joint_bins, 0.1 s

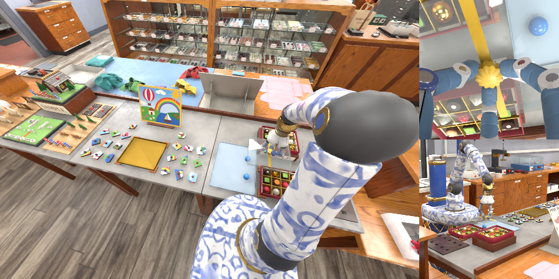R joints -5 15 -11 119 2 44 -53, 451 -37 125, 4 -3 -100, 70 72 1, 22, tips 0 -20 147, 18 10 146, -15 9 146. Torso joints 525. Base. Camera 13 169 713, 59 14 -80, 23 -97 0

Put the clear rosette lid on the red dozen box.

134 120 125 139 127 124 119 14 128 128 128 128 128 128 128 128 128 128 128 128 128
